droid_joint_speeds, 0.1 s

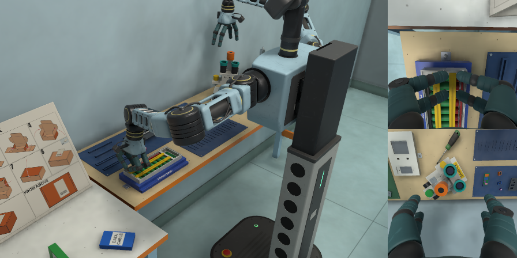R joints 123 45 -106 82 -68 101 126, 511 -255 317, 0 0 -100, 0 100 0, 112, tips 19 -66 131, 19 66 131, -19 66 131, -19 -66 131. L joints 82 98 -102 115 -106 75 21, 344 479 40, 0 14 -99, 100 1 0, 11, tips 18 14 109, 19 -14 109, -19 -13 109, -19 14 109. Torso joints 634. Base. Camera -564 1216 901, 56 -66 -51, -75 -66 3

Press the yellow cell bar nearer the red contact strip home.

[0.00, 0.00, 0.00, 0.00, 0.00, 0.00, 0.00, 0.00, 0.000, 0.000, 0.000, 0.000, 0.000, 0.000, 0.000, 0.000, 0.000, 0.000, 0.000, 0.000, -0.07, -0.11, 0.02, 0.25, 0.28, -0.18, 0.27, 0.89, 0.000, 0.000, 0.000, 0.000, 0.000, 0.000, 0.000, 0.000, 0.000, 0.000, 0.000, 0.000, 0.000, 0.000, 0.000, 0.00]
